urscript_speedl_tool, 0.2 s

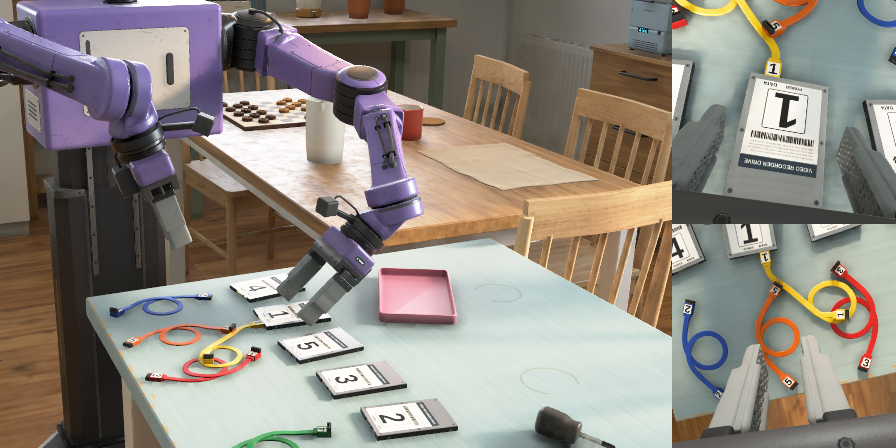R -207 436 1253, 30 95 12, 36 0 -93, 28. L -45 576 1349, -68 69 -26, -37 -1 93, 86. Camera 598, 1 32 95, 100 -2 0

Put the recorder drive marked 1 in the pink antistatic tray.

speedl(in_tool([0.000, 0.000, 0.000, 0.00, 0.00, 0.00]), a=5) # right
rq_move(179) # right
speedl(in_tool([-0.006, 0.001, 0.003, 0.00, 0.00, 0.00]), a=5) # left
rq_move(22) # left
